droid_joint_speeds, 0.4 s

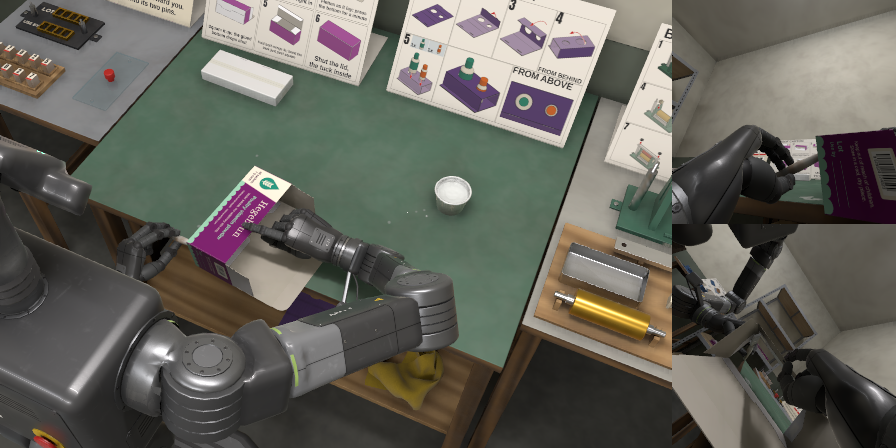R joints 73 36 -122 71 30 65 19, 445 -64 850, 18 82 -54, -25 57 78, 0, tips 32 78 95, 28 110 121, 5 40 64, -10 38 59, -22 37 54. L joints 21 36 -92 100 -92 -93 147, 361 107 844, 93 -31 -18, -30 -42 -86, 8, tips 15 -35 124, 24 -58 125, 6 -59 125, -10 -42 56, -22 -42 51. Torso joints 310. Base. Camera -232 -493 1976, 54 24 -81, 42 -91 1

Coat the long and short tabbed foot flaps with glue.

[0.00, 0.00, 0.00, 0.00, 0.00, 0.00, 0.00, 1.00, 0.000, 0.000, 0.000, 0.000, 0.000, 0.000, 0.000, 0.000, 0.000, 0.000, 0.000, 0.000, 0.000, 0.000, 0.000, -0.02, -0.05, 0.00, -0.07, -0.01, -0.01, 0.03, 1.00, 0.000, 0.000, 0.000, 0.000, 0.000, 0.000, 0.000, 0.000, 0.000, 0.000, 0.000, 0.000, 0.000, 0.000, 0.000, 0.000, 0.000, 0.000, 0.000]
